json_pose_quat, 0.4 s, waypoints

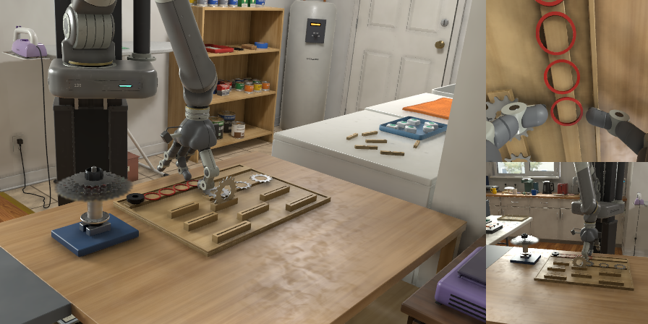R 382 253 19, 0 0 -100, -92 -38 0, 46, tips 0 -35 158, 30 121 160, 0 33 160, -30 123 158. Base. Camera 1655 -3 529, -91 27 -32, 26 96 7
{"arm": {"position": [0.382, 0.253, 0.019], "rotation": [0.001, -0.831, 0.556, 0.000], "gripper": 0.046, "thumb": [0.000, -0.035, 0.158], "index": [0.030, 0.121, 0.160], "middle": [0.000, 0.033, 0.160], "ring": [-0.030, 0.123, 0.158]}, "base": [0.000, 0.000, 0.000]}

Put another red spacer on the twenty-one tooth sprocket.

{"arm": {"position": [0.382, 0.253, 0.018], "gripper": 0.021, "thumb": [0.000, -0.023, 0.158], "index": [0.030, 0.126, 0.156], "middle": [0.000, 0.020, 0.160], "ring": [-0.030, 0.126, 0.157]}}
